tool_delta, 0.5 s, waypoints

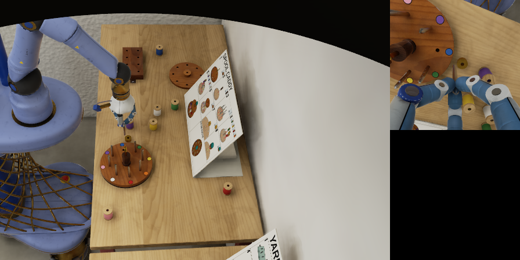R -163 1373 1126, 1 100 1, 10 -1 99, 2, tips 0 -8 146, 8 5 147, -9 5 146. Base. Camera 1512, 6 78 63, 100 -7 0

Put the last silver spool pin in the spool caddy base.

R498457527501500503498t500510495i485492491m514494492 B500500500
